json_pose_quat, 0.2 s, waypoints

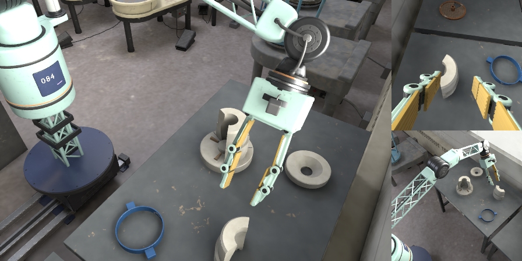R 1103 -143 218, -2 -56 -83, -100 2 1, 67. Camera 1249 -548 808, -40 59 -70, 83 56 0
{"arm": {"position": [1.103, -0.143, 0.218], "rotation": [0.214, 0.670, -0.682, 0.201], "gripper": 0.067}}

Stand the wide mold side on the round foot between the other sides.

{"arm": {"position": [1.117, -0.177, 0.198], "rotation": [0.214, 0.670, -0.679, 0.211]}}
